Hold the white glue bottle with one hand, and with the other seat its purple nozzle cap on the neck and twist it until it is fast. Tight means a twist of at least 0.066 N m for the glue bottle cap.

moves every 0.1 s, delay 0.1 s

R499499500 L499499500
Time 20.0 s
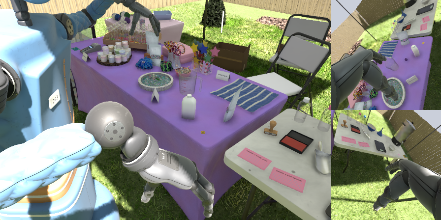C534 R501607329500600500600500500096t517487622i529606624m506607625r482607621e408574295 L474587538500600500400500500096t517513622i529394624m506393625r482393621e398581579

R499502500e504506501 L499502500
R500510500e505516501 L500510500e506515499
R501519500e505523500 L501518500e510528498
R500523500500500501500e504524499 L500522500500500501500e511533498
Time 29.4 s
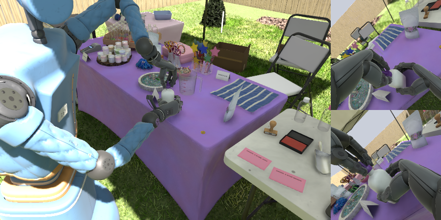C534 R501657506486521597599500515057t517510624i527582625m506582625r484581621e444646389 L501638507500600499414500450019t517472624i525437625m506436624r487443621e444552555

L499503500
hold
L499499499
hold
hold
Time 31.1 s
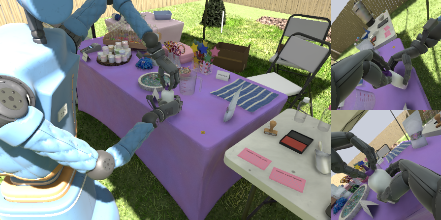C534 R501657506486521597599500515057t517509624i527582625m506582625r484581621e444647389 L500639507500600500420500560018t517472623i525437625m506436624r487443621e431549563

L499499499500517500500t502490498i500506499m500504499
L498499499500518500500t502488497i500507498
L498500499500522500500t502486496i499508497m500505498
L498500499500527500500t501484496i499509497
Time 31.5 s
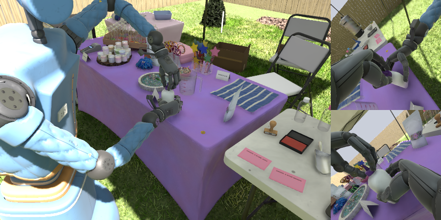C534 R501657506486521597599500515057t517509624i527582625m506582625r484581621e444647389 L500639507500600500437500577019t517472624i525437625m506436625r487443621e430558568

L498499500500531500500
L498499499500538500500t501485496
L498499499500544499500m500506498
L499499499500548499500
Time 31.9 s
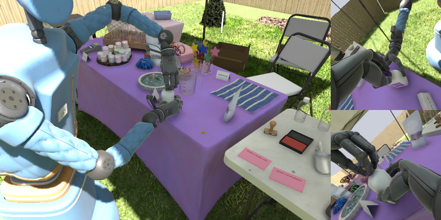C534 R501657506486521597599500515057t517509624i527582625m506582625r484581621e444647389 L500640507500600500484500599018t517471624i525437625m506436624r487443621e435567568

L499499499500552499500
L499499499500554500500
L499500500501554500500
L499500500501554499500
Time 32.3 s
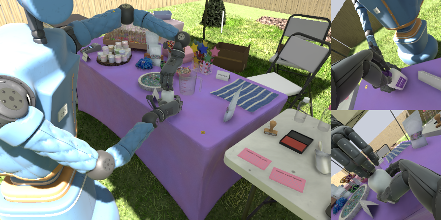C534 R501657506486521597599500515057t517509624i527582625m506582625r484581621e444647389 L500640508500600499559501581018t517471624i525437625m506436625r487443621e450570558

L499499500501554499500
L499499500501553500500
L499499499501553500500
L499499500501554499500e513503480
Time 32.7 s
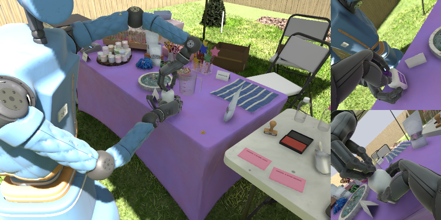C534 R501657506486521597599500515057t517509624i527582625m506582625r484581621e444647389 L500640508500600498599500512018t517472624i525437624m506436624r487443621e462570544

L499499500501554499500e508509489
L500499500501549499500e505508494
L499500499501541499500e502512500
L499499499501526498500e500519504
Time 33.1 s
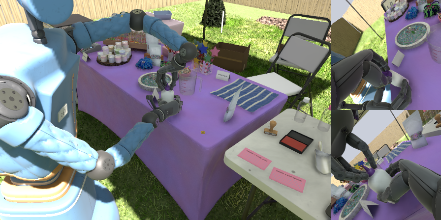C534 R501657506486521597599500515057t516509624i527582625m506582625r484581621e444647389 L500640508499600499576500435018t517472624i525437624m506437624r487443621e465574539

L499499500501511498500
hold
hold
L499499499501499499500t501488497i500506498m500504499
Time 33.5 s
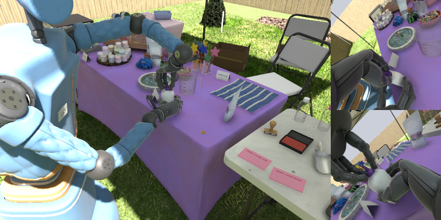C534 R501657506486521597599500514057t516509624i527582625m506582625r484581621e444646389 L500640508500600499569500428018t518472624i525437625m506437624r487443621e465577540

L499499499501498499500t500496499i500502499m500501499
L499499499500496499500t500501500i500499500m500499500r500499500e502494496
L498499500500492499500t500501500i500499500m500499500r500498500e502492496
L498499500501481499500t500502500i500498500m500498500r500497500e502491495
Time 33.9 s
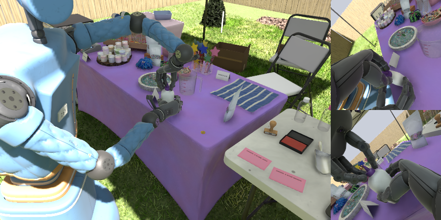C534 R501657506486521597599500515057t517509624i527582625m506582625r484581621e444647389 L500640508500600499573500431021t518474624i525436624m506436624r486442621e465576540

L499499500501469500500t500502500i500497500m500497500r500497500e502492494
L499498500500461500500t500505500i501494500m500494500r499493500e500491497
L499498500500458499500i501494500r499490500
L499498499501457499500m500496500r499490500
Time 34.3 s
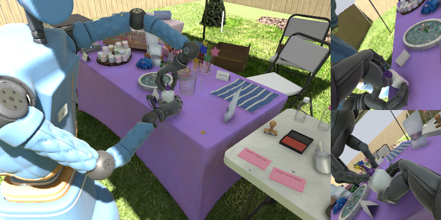C534 R501657506486521597599500515057t517509624i527582625m506582625r484581621e444647389 L500640508500600500597500474029t517478624i525432624m506432624r486437621e465571539

L498499499500458500500t499500500
L498498499500466500500t499499500
L499498500500476500500
L499498499500487500500t500499500
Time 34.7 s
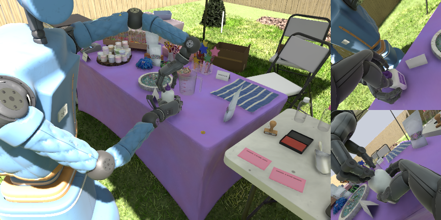C534 R501657506486521597599500515057t517509624i527582625m506582625r484581621e444647389 L500640508500600500595500531033t517479624i526429624m506429624r485429621e461572545

hold
hold
hold
Rt503519499r500497500 L499499499500501500500t500493500i500505500m500505500r501506500
L499499499500502500500t500489500i499510500m500511500r501511500
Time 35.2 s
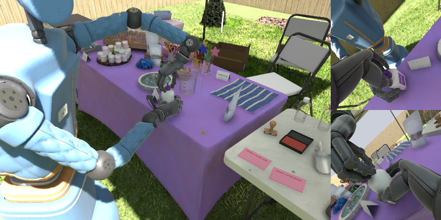C534 R501657506486521597599500515057t517509624i527582625m506582625r484581621e444647389 L500640508500600500593500538032t517478624i526429624m506429624r485429621e460572546

Lt500497499i500501500m500501500r500505500
L499498499500502500500t501494498i500500499m500499499r500502500
L499498499500504500500t501489496i500501498m500498498
L499498499500508500500t501486496i500505498m500501499
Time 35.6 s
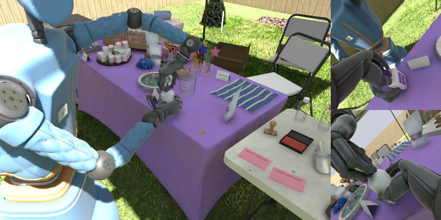C534 R501657506486521597599500515057t517509624i527582625m506582625r484581621e444647389 L500640508500600500594500533022t517472623i525434624m506433624r486436621e461572546

L499498500500520500500i500504499
L499498500500533499500t501488497i500505499m500503500r500501500
L499498499500541499500i500506499
L498498499501543500500e509500485
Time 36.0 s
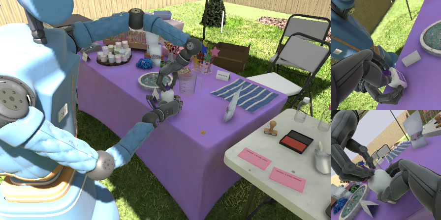C534 R501657506486521597599500515057t517508624i527582625m506581625r484581621e444647389 L500640508501600499600499498019t518469622i525434623m506434624r486436621e463572542

L498498499501535500500t499488497i499507499m500503499r500501500e506504491
L499498499500524500500
L499498500500513500500t497488497
R499498499500499500500 Lt495488496
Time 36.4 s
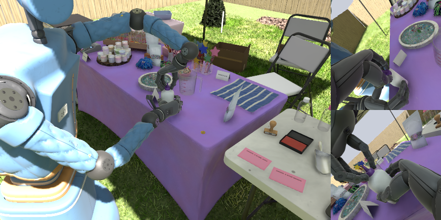C534 R501657506486521597599500514057t517508624i527582625m506581624r484580621e443647389 L501640508501600499589499454017t521469623i525434624m506435623r486437621e465571538

hold
hold
L498498499500506500500t494486495i499509497m500503499e502504498
Rt502520498i500492500m500495499 L498498499500510500500t494485495
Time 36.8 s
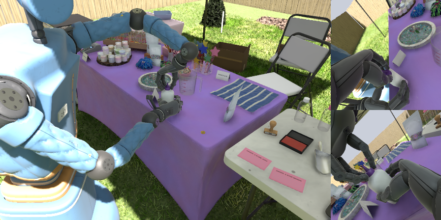C534 R501657506486522597599500514057t517508624i527582625m506581624r484580621e444647389 L501640508501600500588499453017t521469623i525434624m506435623r486437621e465571538

L498498500500510500500
L498498500501508500500t493485495
L498498499501505500500
L499498499500503500500i500507498m500504499e501504499
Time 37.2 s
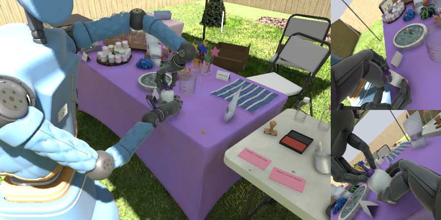C534 R501657506486521597599499514057t517508624i527581625m506581624r484580621e443647389 L500640508500600500582500442017t520469623i525436623m506435624r486437621e465571538

hold
L498498499
R499499499t502515499i500494500m500497500r500498500 Lt495489497i500505499m500504499
Rt501505500i500498500m500499500r500499500 Lt498496499i500502500m500501500
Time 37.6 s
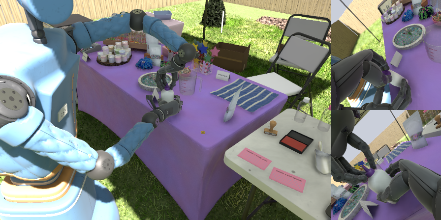C534 R501657506486521597599499514057t517508624i527581625m506581624r484580621e443647389 L501640508500600500581500441016t520468623i525436623m506434624r486437621e465572538

Rt500499500i500501500m500501500r500501500 L498497499t500501500i500499500m500499500r500499500
R499499498t500499500i500501500m500501500r500502500 L498496499t500501500i500498500r500498500
R499499497t500499500i500502500m500502500r500503500 L499494499t499502500i500498500m500498500r500497500
R500497492t500499500i500503500m500503500r500503500 L499488499500499500500t499502500i500497500m500497500r500497500
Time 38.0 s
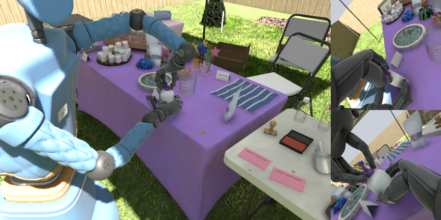C534 R501657505486521597599500515061t517505624i527583625m506583624r484582621e444647389 L500640508500600500581500441020t520471623i525435624m506433624r486436621e465572538

R501495486t500495500i501507500m500507500r499507500 L498481499500498500500t499507500i501494500m500494500r499493500
R502492475t500490500i501512500m500513500r499514500 L496474499500496499500t498514500i501487501m500489500r499489500e497485500
R504491465t500486499i501515500m500516500r498517500e503502468 L493469499500494499500t498514500i501487501m500489500r499488500e495476499
R505490459t500490499i501509500m500513500r499513500e502501464 L485466498500493500500t498510500r499490500e491473501
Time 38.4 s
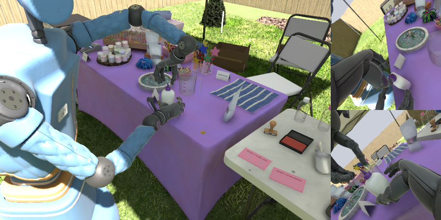C534 R502656497486522597599500515078t517498624i528593625m506593625r483593621e445647382 L499631508501600500583499445039t519480623i526425624m506424624r485427621e464568539

R505490460t500496499i501506499 L478465497500492500500
R504491468 L479471498500493500500
R502493479 L485480499500494501500
R501496490i500501500 L492490499
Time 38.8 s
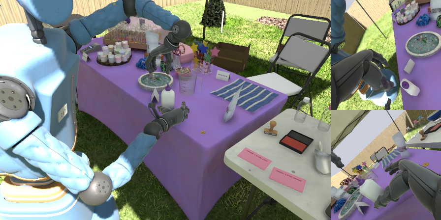C534 R504652481486522597599500515094t517492623i529601624m506602625r482602621e446647367 L491618507501600500589499454051t517487623i527419625m506419624r484419621e458557542

L497496499
R499498499
hold
hold
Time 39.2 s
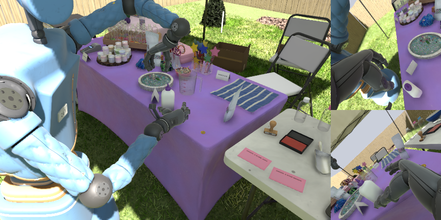C534 R505652480485521597599500515094t517492623i529602625m506602625r482602621e446646364 L490616507500600500590500456051t517487623i527419625m506419624r484419621e458556543

hold
hold
hold
hold
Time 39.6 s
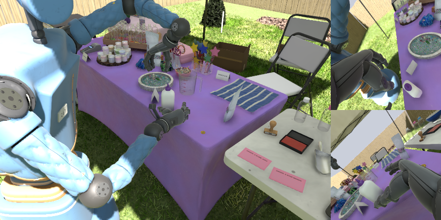C534 R505652480485521597599500515094t517492623i529602625m506602625r482602621e446646364 L490616507500600500590500456051t517487623i527419625m506419624r484419621e458556543

hold
hold
hold
hold
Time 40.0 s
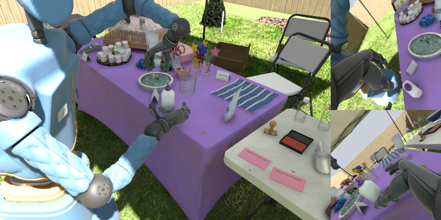C534 R505652480485521597599500515094t517492623i529602625m506602625r482602621e446646364 L490616507500600500590500456051t517487623i527419625m506419624r484419621e458556543

done
